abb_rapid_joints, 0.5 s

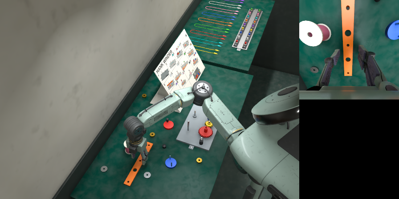R joints 14 102 -88 103 103 -90 -28, 614 309 56, 0 -1 -100, -89 -46 1, 52. Torso joints 601. Base. Camera -140 713 1361, 57 -38 -73, -60 -80 -6
MoveAbsJ [13.8,102.3,-87.7,102.8,102.7,-89.7,-28.5], vmax, fine, tool0;
g_MoveTo 52.1;
Set_torso [601.4];
Set_base [0.0,0.0,0.0];

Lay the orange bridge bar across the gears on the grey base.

MoveAbsJ [13.5,101.0,-88.8,103.1,101.0,-88.5,-28.2], vmax, fine, tool0;
Set_base [0.0,-0.1,0.0];
